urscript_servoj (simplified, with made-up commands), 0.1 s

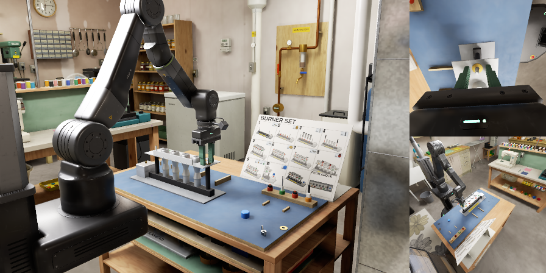R joints -5 40 95 0 44 94, 521 -23 153, 0 0 -100, -100 -3 0, 35. Torso joints 479. Base. Camera -365 -853 524, 71 67 -22, 68 -73 -2
servoj([-0.0919, 0.7044, 1.6628, -0.0036, 0.7754, 1.6359])
rq_move(175)
set_torso([0.479])
set_base([0.000, 0.000, 0.0000])

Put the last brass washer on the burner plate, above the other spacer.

servoj([-0.0921, 0.6956, 1.6611, -0.0031, 0.7862, 1.6359])
set_base([0.000, 0.000, -0.0002])
